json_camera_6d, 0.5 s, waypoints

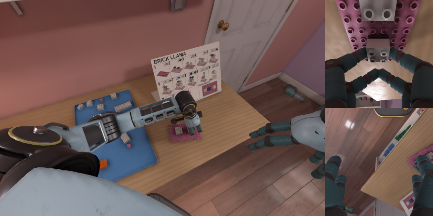R 288 106 326, 0 62 79, -88 -37 30, 112, tips 19 -66 131, 19 66 131, -19 66 131, -19 -66 131. L 164 98 692, 34 54 77, -12 -78 61, 25, tips 19 19 130, 19 -22 130, -19 -5 125, -19 5 125. Base. Camera 642, 0 -62 -79
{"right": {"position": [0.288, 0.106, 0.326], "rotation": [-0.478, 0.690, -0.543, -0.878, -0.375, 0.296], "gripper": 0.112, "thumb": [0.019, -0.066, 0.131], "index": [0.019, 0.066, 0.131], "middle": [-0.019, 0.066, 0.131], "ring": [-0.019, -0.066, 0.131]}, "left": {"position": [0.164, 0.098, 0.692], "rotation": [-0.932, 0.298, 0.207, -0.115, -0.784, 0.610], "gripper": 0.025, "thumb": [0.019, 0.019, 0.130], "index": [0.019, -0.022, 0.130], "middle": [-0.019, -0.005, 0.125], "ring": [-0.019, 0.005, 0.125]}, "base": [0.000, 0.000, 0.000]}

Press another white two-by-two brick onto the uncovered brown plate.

{"right": {"position": [0.288, 0.106, 0.326], "rotation": [-0.478, 0.690, -0.543, -0.878, -0.375, 0.296], "gripper": 0.112, "thumb": [0.019, -0.066, 0.131], "index": [0.019, 0.066, 0.131], "middle": [-0.019, 0.066, 0.131], "ring": [-0.019, -0.066, 0.131]}, "left": {"position": [0.165, 0.105, 0.701], "rotation": [-0.932, 0.299, 0.206, -0.116, -0.783, 0.611], "gripper": 0.010, "thumb": [0.019, -0.006, 0.118], "index": [0.019, 0.017, 0.108], "middle": [-0.019, 0.017, 0.111], "ring": [-0.019, -0.015, 0.111]}, "base": [0.000, 0.000, 0.000]}
